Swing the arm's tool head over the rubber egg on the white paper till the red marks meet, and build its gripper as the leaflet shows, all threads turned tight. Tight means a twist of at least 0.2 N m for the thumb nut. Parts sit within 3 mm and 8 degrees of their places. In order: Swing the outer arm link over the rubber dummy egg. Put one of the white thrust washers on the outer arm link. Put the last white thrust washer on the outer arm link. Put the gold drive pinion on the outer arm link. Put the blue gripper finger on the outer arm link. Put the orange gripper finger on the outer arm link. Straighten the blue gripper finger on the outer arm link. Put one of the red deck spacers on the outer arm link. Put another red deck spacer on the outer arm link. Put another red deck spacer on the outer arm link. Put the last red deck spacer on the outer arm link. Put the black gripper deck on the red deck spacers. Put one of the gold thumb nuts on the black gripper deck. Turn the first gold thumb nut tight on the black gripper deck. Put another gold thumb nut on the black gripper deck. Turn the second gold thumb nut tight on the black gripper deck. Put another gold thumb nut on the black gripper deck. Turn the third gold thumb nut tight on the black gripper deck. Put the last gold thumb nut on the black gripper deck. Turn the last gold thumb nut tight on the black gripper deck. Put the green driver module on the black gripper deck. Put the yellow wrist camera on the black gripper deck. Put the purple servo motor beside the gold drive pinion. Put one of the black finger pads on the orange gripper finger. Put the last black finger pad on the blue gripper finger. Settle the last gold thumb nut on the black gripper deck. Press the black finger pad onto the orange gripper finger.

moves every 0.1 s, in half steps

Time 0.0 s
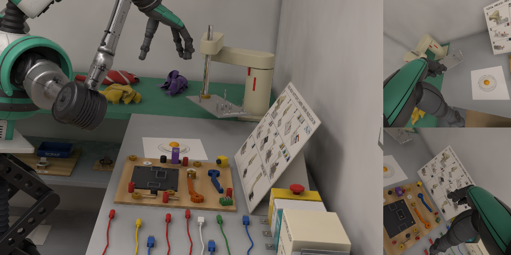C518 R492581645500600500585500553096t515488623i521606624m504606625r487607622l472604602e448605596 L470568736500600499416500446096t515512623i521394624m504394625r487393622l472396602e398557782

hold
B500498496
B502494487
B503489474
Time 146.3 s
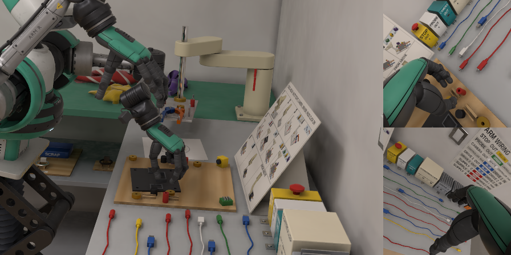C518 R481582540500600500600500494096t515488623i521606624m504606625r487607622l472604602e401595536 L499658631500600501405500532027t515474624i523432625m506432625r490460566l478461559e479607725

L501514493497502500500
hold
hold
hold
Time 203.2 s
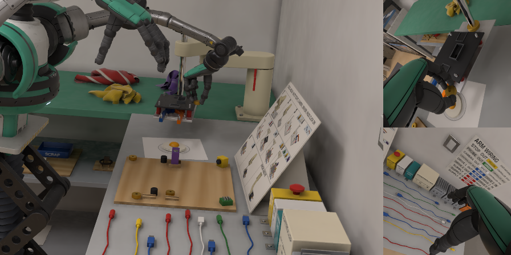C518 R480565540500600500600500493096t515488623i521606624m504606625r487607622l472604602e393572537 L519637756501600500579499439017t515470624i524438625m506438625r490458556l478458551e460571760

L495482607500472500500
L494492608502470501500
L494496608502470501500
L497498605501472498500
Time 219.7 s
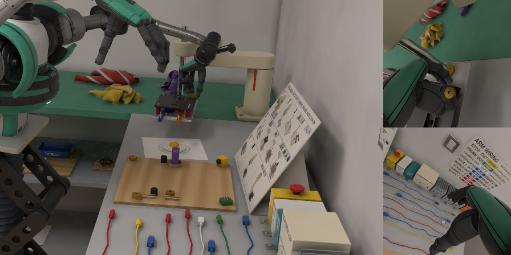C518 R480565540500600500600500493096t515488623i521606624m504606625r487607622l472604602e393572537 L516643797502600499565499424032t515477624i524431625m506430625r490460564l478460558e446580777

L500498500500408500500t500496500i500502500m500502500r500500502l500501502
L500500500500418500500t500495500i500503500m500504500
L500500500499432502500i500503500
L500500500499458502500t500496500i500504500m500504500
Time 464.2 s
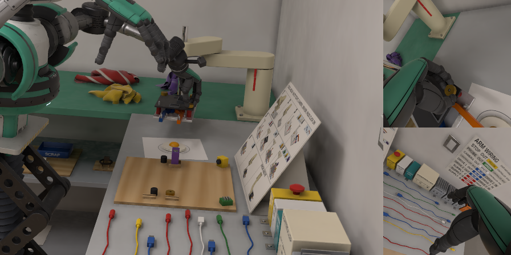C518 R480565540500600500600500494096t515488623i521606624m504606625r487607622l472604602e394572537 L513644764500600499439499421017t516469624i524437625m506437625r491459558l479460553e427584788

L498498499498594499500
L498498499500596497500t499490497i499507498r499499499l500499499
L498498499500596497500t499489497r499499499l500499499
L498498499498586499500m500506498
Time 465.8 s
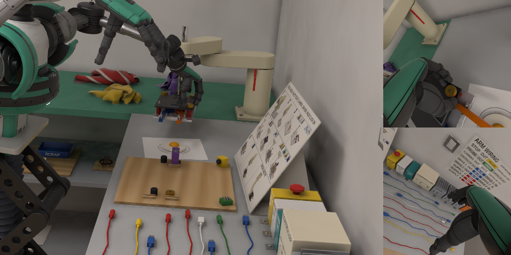C518 R480565540500600500600500493096t515488623i521606624m504606625r487607622l472604602e393572537 L513644764501600499443499418032t515476624i524430625m506429625r490460563l479461557e423584789

L500502500502386501500r500500502l500500502
L500500500503386503500r500500502l500500502
L500498500500386503500r500500502
L500500500500396503500
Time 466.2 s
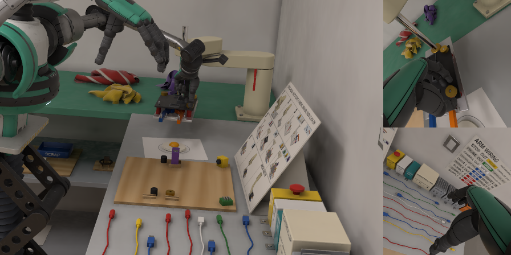C518 R480565540500600500600500493096t515488623i521606624m504606625r487607622l472604602e393572537 L513644764502600499521499402032t515476624i524429625m506429625r490460565l479460559e442579779

L500500500500408503500
L498500499500436503500
hold
L500498500500494500500
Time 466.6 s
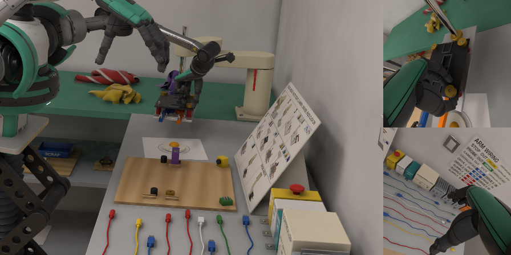C518 R480565540500600500600500493096t515488623i521606624m504606625r487607622l472604602e393572537 L513644764500600500555499417032t515476624i524429625m506429625r490460566l479460559e450580773

hold
hold
L500502500t500496500i500505500m500505500
L500504500
L500504500t500496500i500505500m500505500
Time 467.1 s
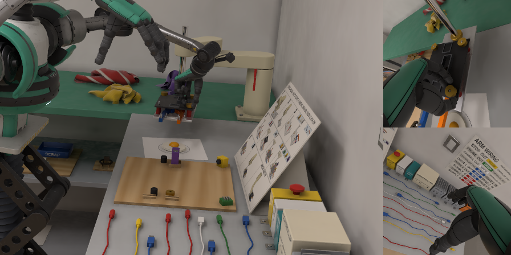C518 R480565540500600500600500493096t515488623i521606624m504606625r487607622l472604602e393572537 L513644764501600500556499417026t515474624i524433625m506433625r490460566l479460559e450580773

Lt500497500i500505500m500505500
Lt500497500
Lt500497500
L499500502500516500500t500495499i500502499m500502499
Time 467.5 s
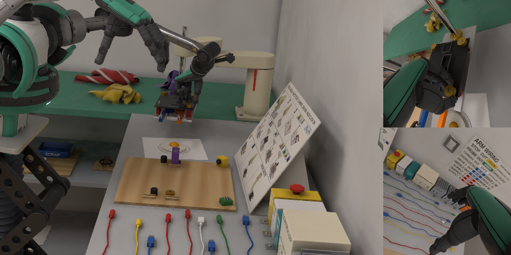C518 R480565540500600500600500493096t515488623i521606624m504606625r487607622l472604602e393572537 L513644764501600500555499417020t515472624i524437625m506437626r490460566l479460559e450581773

L499500502500544500500t501487496i499506498m500506497r500500497l500500498
L499500502500570500500t502481494i498508497m500508496
L499500502500586500500t501483495i499507498r500500497l501500497
L497498500500592500500i499508498m500508497r500500497e439498543
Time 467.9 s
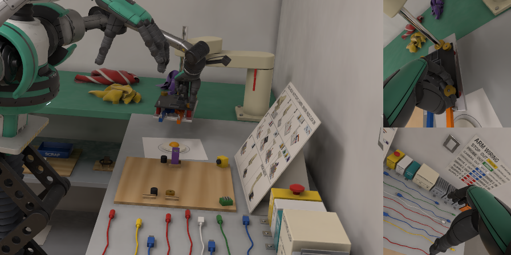C518 R480565540500600500600500493096t515488623i521606624m504606625r487607622l472604602e393572537 L513644764500600499513499401017t516470624i523438625m506438624r490460563l479460557e443580779

L497498500500594500500r500500497l501499498
L500498500500594500500i499507498r500500497l500500498
L500498500498596499500t499486496i499506498m500507498r500500497l500500498
L498498499500596497500t499487496i499505498m500506498l500500498
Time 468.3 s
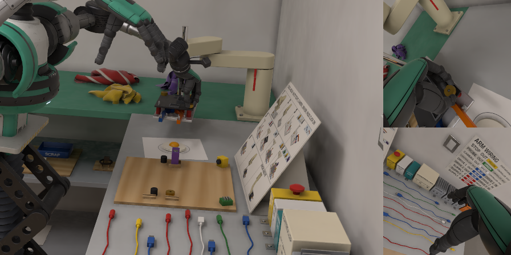C518 R480565540500600500600500493096t515488623i521606624m504606625r487607622l472604602e393572537 L513644764499600499447499415017t516470624i524439625m506438625r490460560l479460555e428583787

L498498499500596497500t499489497r500499497l500499498
L500498500498594499500t499490497i499504499m499505498l500499498
L500498500498594499500t500491498l500499498
L499498502500588497500r499499499e447522507
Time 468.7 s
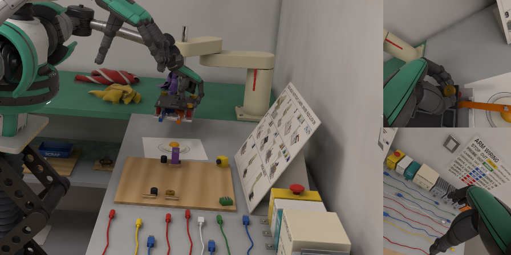C518 R480565540500600500600500493096t515488623i521606624m504606625r487607622l472604602e393572537 L513644764499600500405499468017t515470624i524438625m506437625r490459557l478459552e412588792

L500498500500578497500t500492498
L502498501498556499500t500496499i500502499m500502499
L502498501498528499500t500500499i500500499m501500500r501501500l500500501
Lt500501500i500499500m500499500
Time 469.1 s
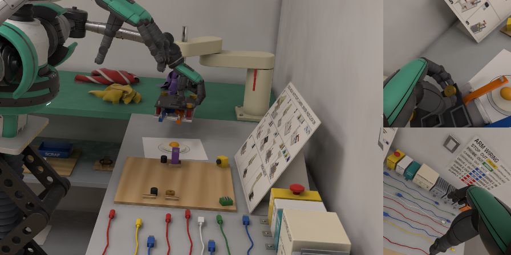C518 R480564540500600500600500493096t515488623i521606624m504606625r487607622l472604602e393572537 L513644764501600500400501509019t516471624i524438625m506438625r490459557l478459552e408590792

L500496500498498499500t499501500i500498500m500498500
L500496500499476502500t499501500i500497500m500497500
L500498500499446502500t500502500i500496500m500496500
L498500499500418500500t500505500i500494500m500494500r499500503l501502502
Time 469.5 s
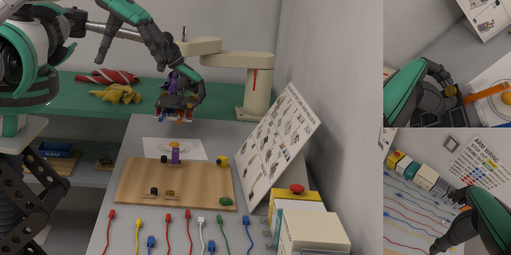C518 R480565540500600500600500493096t515488623i521606624m504606625r487607622l472604602e393572537 L513644764500600499400500491024t515473624i524435625m506434625r491460557l478459552e409589792

L500498500500402500500t500504500r500501504l501501504
L501498498500394500500r499500507l500500504e575474486
L503500500502388501500r500500505l500500503e595464476
L502500501502386501500
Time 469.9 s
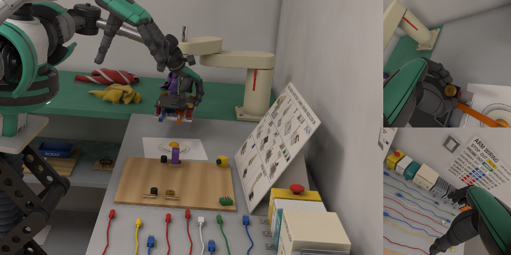C518 R480564540500600500600500493096t515488623i521606624m504606625r487607622l472604602e393571537 L513644764501600498434499425032t515477624i524430625m506430625r490460563l478460557e422585789

L502500501502386501500r500500502l500500502e604466455
L500500500500386503500r500500502l500500502
L500496500502386504500
L498500499502394504500t500495500i500503500m500505500l501501501e574490448
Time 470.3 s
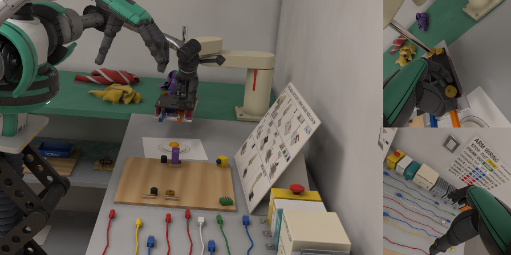C518 R480565540500600500600500493096t515488623i521606624m504606625r487607622l472604602e393572537 L513644764501600499510499401032t515477624i524430625m506430625r490460565l478460559e442580780

L500500500502406501500
L500500500502432501500i500503500m500505500
L500500500499468502500t500496500i500503500m500504500
L499502502t500496500i500503500
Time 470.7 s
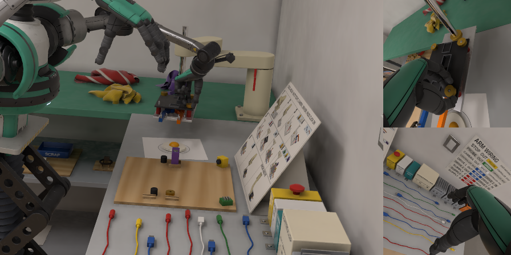C518 R480565540500600500600500493096t515488623i521606624m504606625r487607622l472604602e393572537 L513644764501600500556499417023t515472624i524434625m506435625r490460566l479461559e450580773

L499502502500500500500t500499500i500503500
L500500500500516500500i500499501
L500500500500542500500t501488497i499503499m500505498r500499499l500500499
L500500500500566500500t502480494i499507498m500509496r500500497l500500497
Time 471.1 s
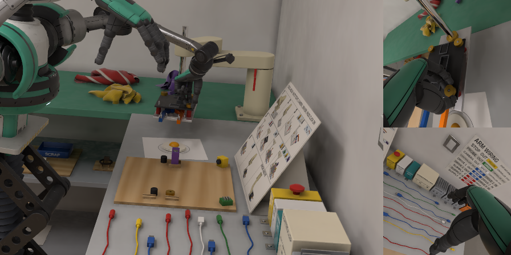C518 R480565540500600500600500493096t515488623i521606624m504606625r487607622l472604602e393572537 L513644764501600499544499410020t515471624i524435625m506437625r490460566l479461559e449580775

L499500502500584500500t501485496i499506498m500507497
L499498502500592500500m500507497r500500497
L499498502501594498500t500485495r500500497l501499498
L500498500501594498500t500483494i499507498m500508497l501499498
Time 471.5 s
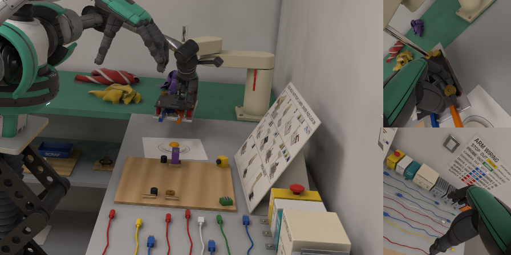C518 R480565540500600500600500493096t515488623i521606624m504606625r487607622l472604602e393572537 L513644764500600500482500402017t516469624i523437625m506438625r490460562l479461556e437581783

L500498500500596500500t500482494m500509497r500500497l501499498
L500498500498596499500t499484495r500500497l500500498
L500498500498594499500t499485495m500508497l500500498
L500498500500594497500t499486496i499506499r499499498l500500498
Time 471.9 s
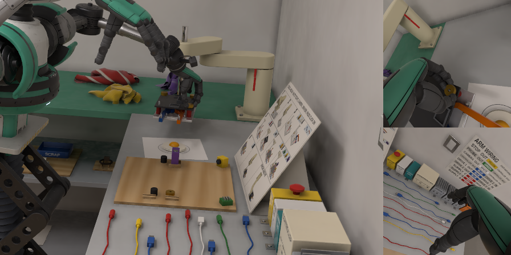C518 R480565540500600500600500493096t515488623i521606624m504606625r487607622l472604602e393572537 L513644764499600500423499436016t516469624i524437625m506438625r491460559l479460553e420586790

L500498500498596499500t498487496m500507497
L500498500498590499500t498488496i499505498r499499498l500499499
L500498500498578499500t498489497m500506498r500499499l500499499
L500498500498556499500t499494499i500502500m500503499
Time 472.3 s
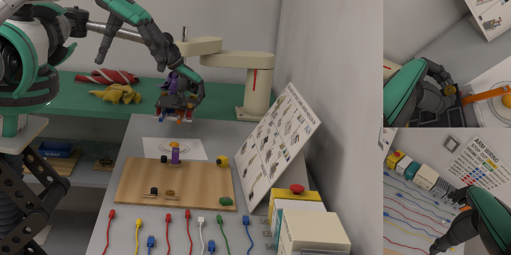C518 R480565540500600500600500493096t515488623i521606624m504606625r487607622l472604602e393572537 L513644764500600500400500496017t516469624i524437625m506438625r490459557l478459552e409589792

L500498500498530499500t501500500i500500501m500501500r500500501l500501501
Lt501500500i500499501m500499500l500501501
L500496500498500499500t500501500i500498500m500498500
L500496500500480500500t500501500i500497500m500498500
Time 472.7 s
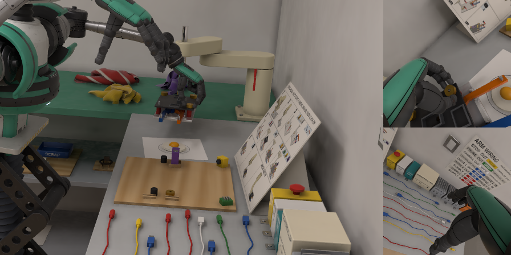C518 R480565540500600500600500493096t515488623i521606624m504606625r487607622l472604602e393572537 L513644764501600500400501509020t516471624i524435626m506436626r490459558l478460552e408590792

L500496500500448500500t500502500i500497500m500497500
L500500497499420502500t500506500i500495500m500494500r500500502l501501502
L501500498500400500500t499505500r500501504l501502503
Re499500502 L502500501500390500500l501501505e577472484
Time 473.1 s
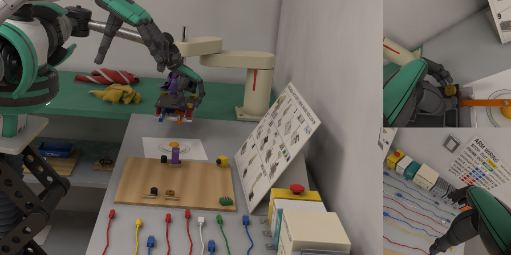C518 R480565540500600500600500493096t515488623i521606624m504606625r487607622l472604602e393572537 L513644764500600499409500458030t516476625i524430626m506431626r490460560l479461554e413588792

L502498501502386501500
L502496504503386500500r500500502l500500503
L500502500502386501500r500500502
L500500500502386501500r500500502l500500502
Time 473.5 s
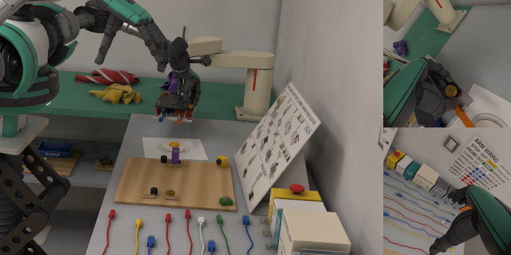C518 R480565540500600500600500493096t515488623i521606624m504606625r487607622l472604602e393571537 L513644764502600499469499405032t515477624i524429626m506430626r490460563l479461558e433581785

L500498500502386504500r500500502
L500498500500394503500r500500502e574488448
L500500500500406503500
L500498500500432503500
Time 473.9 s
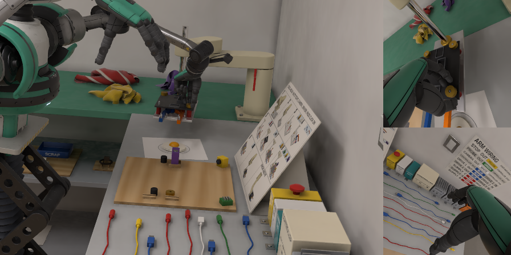C518 R480565540500600500600500493096t515488623i521606624m504606625r487607622l472604602e393571537 L513644764501600499544499410032t515477624i524429626m506430626r490460565l479461559e448579775

L498500499500468503500
L499500502500492500500
hold
L500498500
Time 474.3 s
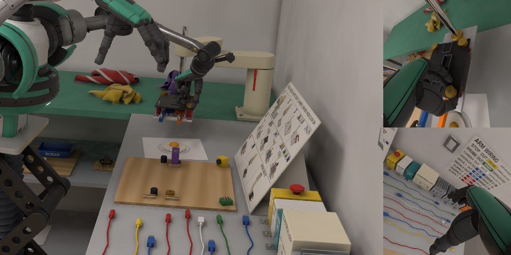C518 R480565540500600500600500493096t515488623i521606624m504606625r487607622l472604602e393571537 L513644764501600499556499417032t515477624i524429626m506430626r490460565l479461560e450580773

Lt500495500i500506500m500506500
L501502498
L500504500t500495500i500506500m500506500
Lt500495500i500504500m500504500
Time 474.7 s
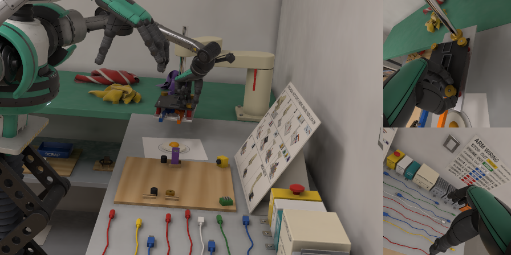C518 R480565540500600500600500493096t515488623i521606624m504606625r487607622l472604602e393571537 L513644764501600499556499417022t516472624i524435626m506435626r490460565l479461560e451580773

Lt500493499i499504499m500504499
Lt501486496i499507498m500507497r500499498l500500498
L500500500500514500500t501482494i499508497m500508496r500500497l501500497
L500500500500542500500t501486495i499506498m500506497
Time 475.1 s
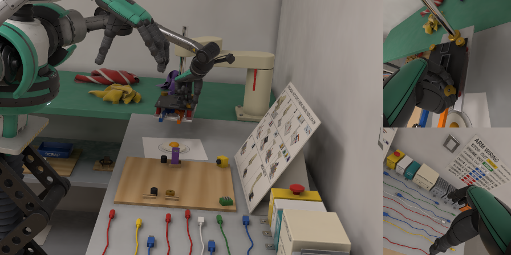C518 R480565540500600500600500493096t515488623i521606624m504606625r487607622l472604602e393571537 L513645763500600499549499413016t516469624i524438625m506438625r490460563l479461557e450580773

L499498502500568500500t500488497m500507498r500500497l501499497
L499498502500584500500t500489497r500500497
L499498502500592500500m500506498l500500498
L500498500500594500500t500489497m500505498r500500497l500500498
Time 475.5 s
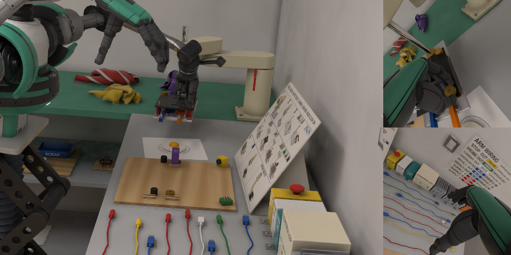C518 R480565540500600500600500493096t515488623i521606624m504606625r487607622l472604602e393571537 L513644764500600499489499401017t516470624i523438625m506438625r490460560l479460555e440580781

L500498500500594497500t500490497i500504499m500504498l500500498
L500498500500594497500t499491498r500499497l500499498
L498498499498594499500t499492498i500503500l500499498
L500498500500596500500
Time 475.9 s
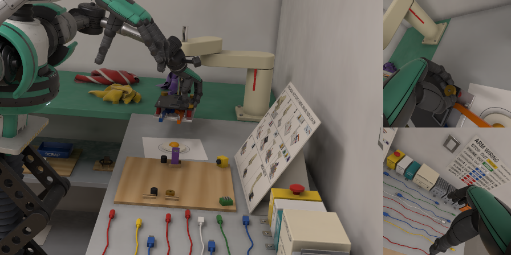C518 R480565540500600500600500493096t515488623i521606624m504606625r487607622l472604602e393571537 L513644764500600499428499430017t516470624i524438625m506438625r490459557l478459552e424585789

L500498500500596497500t499493498m500504499r499498499l500499499
L500498500498594499500t499494499i499503499m500503499l500499500
L500498500498588499500t499495499i499502499r500499501l500500501
L500500500498578499500t499497499m500503499r500500502l501501502
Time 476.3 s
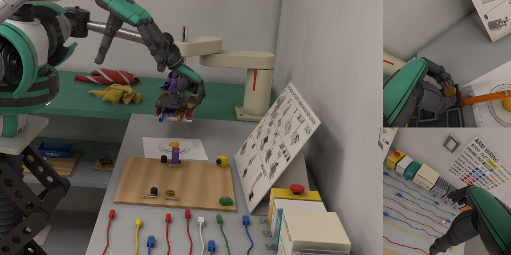C518 R480565540500600500600500493096t515488623i521606624m504606625r487607622l472604602e393571537 L513644764500600500401500489018t516470625i524438625m506437626r490458557l478459552e410589792

L500498500498558499500t500498500i500501500m500501500r500500501l500500501
L499498502498530499500t500499500i501500500m500500501r500500499l500500499
Lt500501500i500499500m500499500
L500496500i500498500m500498500l500500499
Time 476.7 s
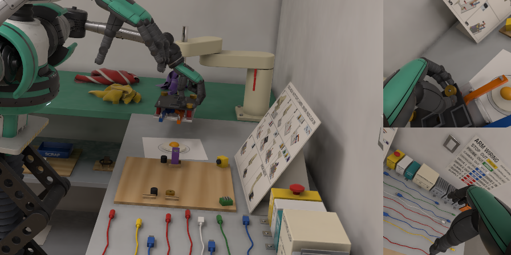C518 R480565540500600500600500493096t515488623i521606624m504606625r487607622l472604602e393571537 L513644764501600500400501509020t516471625i524437626m506436626r490458557l478459552e408590792

L500496500499480502500t500502499i500498500m500497499
L500498500499448502500t500503500i500497500
L500500500500420500500t500506500i500493500m500494500r500501502l501501502
L501500498500404500500t499504500m500495500r500501504l501501504
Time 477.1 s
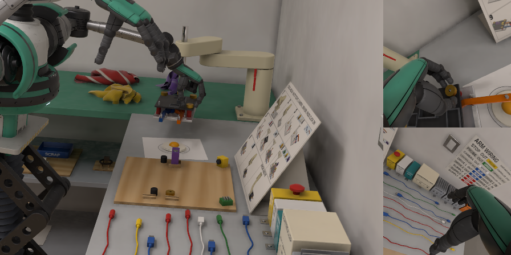C518 R480565540500600500600500493096t515488623i521606624m504606625r487607622l472604602e393571537 L513644764500600499405500468029t516476625i524432626m506432626r490459558l478460553e410589792

Re499500502 L501500498500394500500l500501503e573472486
L501498498502388501500i500499500r500501506l501502503
L502494504503386500500l501502503
L500502500502386501500r500500504
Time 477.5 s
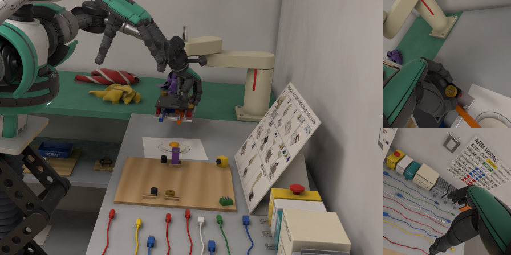C518 R480565540500600500600500493096t515488623i521606624m504606625r487607622l472604602e393571537 L513644764502600499457499410033t515477624i524429626m506429626r490460564l479462557e427583788

L500500500500386503500r500500502
L500500500502388504500l500499501
L500500500502394504500t500495500i500506500m501506500r500500501l500499502e574490448
L500500500500404503500
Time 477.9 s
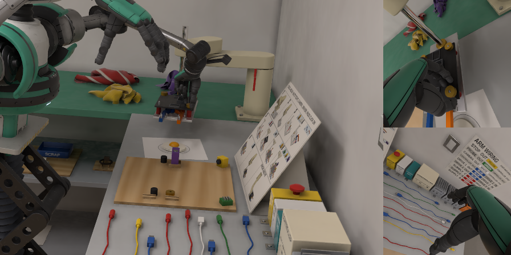C518 R480565540500600500600500493096t515488623i521606624m504606625r487607622l472604602e393571537 L513644764501600499534499406028t515475624i524432626m506432626r490460566l479461559e445579777

L500498500502428501500i499506500m500506500
L498502499502464501500t500496500i499504500m500504500
Lt500496500
Lt500495499i500504499m500503499l500500499
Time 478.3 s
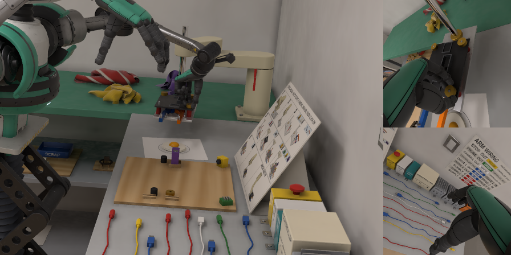C518 R480565540500600500600500493096t515488623i521606624m504606625r487607622l472604602e393571537 L513644764501600500556500417020t515471625i523437626m507436626r490460566l479461560e451580773

L499500502500514500500t501487496i499507498m499507497r500500497l500500498
L500500500500540500500t501483495i499508497m499508496l501500497
L500500500500564500500t501486496i499506498m500506497r500500497
L499500502498582499500i499507498m500507497r500500497l501499497
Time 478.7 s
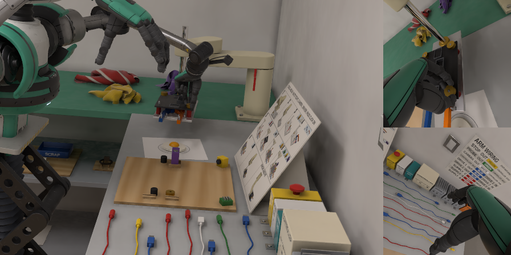C518 R480565540500600500600500493096t515488623i521606624m504606625r487607622l472604602e393571537 L513644764500600500525500403016t516470624i523439625m506438625r490460563l479461557e447580776

L499498502498592499500t500488497i499506499m500506498r500500497
L499498502500594500500t500489497r500500497l500500498
L500500500500594500500t499489497i500505499r500500497l500500498
L498500499500594500500t499491498i500504499m500504499l500500498
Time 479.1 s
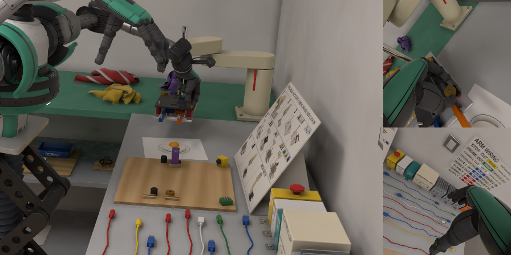C518 R480565540500600500600500493096t515488623i521606624m504606625r487607622l472604602e393571537 L513644764500600499458499409017t516470624i524439626m506438625r491460559l479460554e433582785

L497498500501596498500t499493498i500503499m500503499r500499497l500499498
L499500502500596497500t499495499i499502499m500503499
L500500500498594499500t498496499m500502499r499498499
L500500500498594499500t498497499i500501499r499499501l500500501
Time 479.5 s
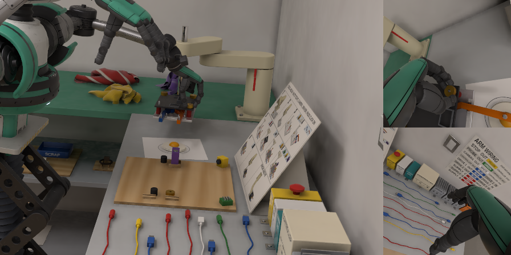C518 R480565540500600500600500493096t515488623i521606624m504606625r487607622l472604602e393571537 L513644764500600500410500457018t515471624i523438625m506437625r490459557l479460552e416587791

L499500502498590499500r500499502l500500502
L499498502498580499500t499495499i500502499m500503499r500500502
L500498503498560499500t500497500i500502500m500502500r500500501l501500500
L502498501498532499500t500499500i499500500m500501500r500500499l500500499
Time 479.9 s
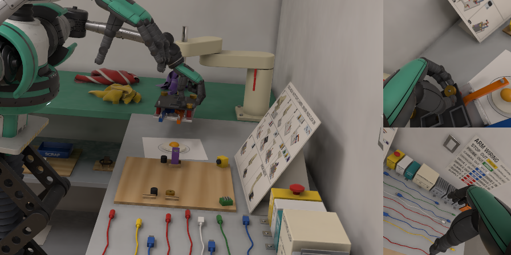C518 R480565540500600500600500493096t515488623i521606624m504606625r487607622l472604602e393571537 L513644764500600500400500507018t516471625i524438625m506437626r490458559l479460554e409590792

Lt500501500i500499500m500499500
L500498500t499502500i500498500m500498500
L499496502500482500500t499502500i500497500m500497500
L499498502500452500500t499503500i500497500m500497500
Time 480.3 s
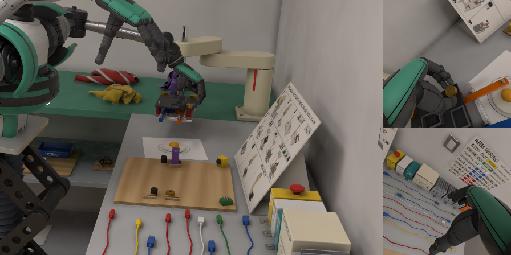C518 R480565540500600500600500493096t515488623i521606624m504606625r487607622l472604602e393571537 L513644764500600500400500500023t515473625i524436625m506435626r490458558l478460553e408590792

L500500500499424502500t500504500i500494500m500494500r500500502l500500502
L501500498499406502500r500500503
Re502500501 L501498498500394500500i500496500r500500504e570474486
L503498500501388498500r500500503l500500502
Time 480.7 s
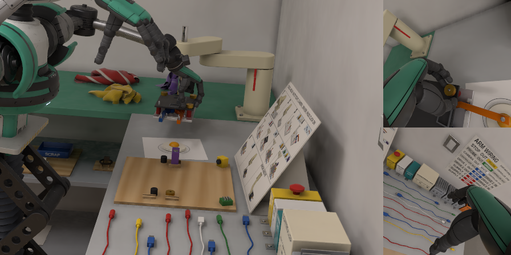C518 R480564540500600500600500493096t515488623i521606624m504606625r487607622l472604602e393571537 L513644764501600499423500436032t515477625i524430625m506430626r490458562l478460555e417587791

L503496503503386500500
L500502500500386503500r500500502
L500500500500388503500r500500502l500500502e601472450
L500500500500388503500
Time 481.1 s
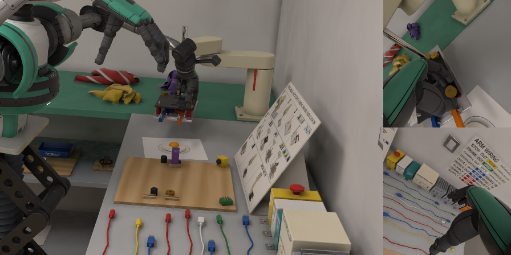C518 R480565540500600500600500493096t515488623i521606624m504606625r487607622l472604602e393571537 L513644764501600499495499400032t515477625i524430625m506429626r490459564l478460557e437580783

L500498500500392503500
L500500500500402503500r500501502l501501502
L498500499500424503500r500501501l501500501
L498500499500460503500l501500501
